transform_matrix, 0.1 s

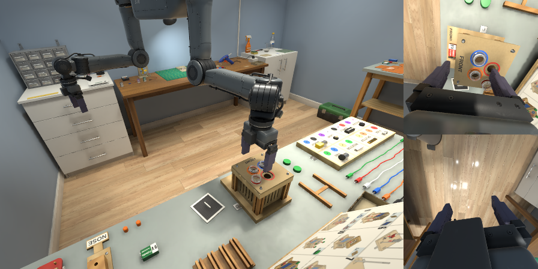R 393 -314 173, 0 0 -100, 0 -100 0, 94. L 200 578 153, 1 0 -100, 35 94 0, 92. Base. Camera 664 773 565, -62 -57 -54, -65 76 -5
right matrix: 1.000 0.000 0.000 0.393 0.000 -1.000 0.000 -0.314 0.000 0.000 -1.000 0.173; gripper: 0.094
left matrix: -0.937 0.349 0.006 0.200 0.349 0.937 -0.002 0.578 -0.006 0.001 -1.000 0.153; gripper: 0.092
base: 0.000 0.000 0.000

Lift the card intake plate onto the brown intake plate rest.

right matrix: 1.000 0.000 0.000 0.393 0.000 -1.000 0.000 -0.314 0.000 0.000 -1.000 0.174
left matrix: -0.938 0.347 0.005 0.200 0.347 0.938 -0.002 0.578 -0.005 0.000 -1.000 0.140
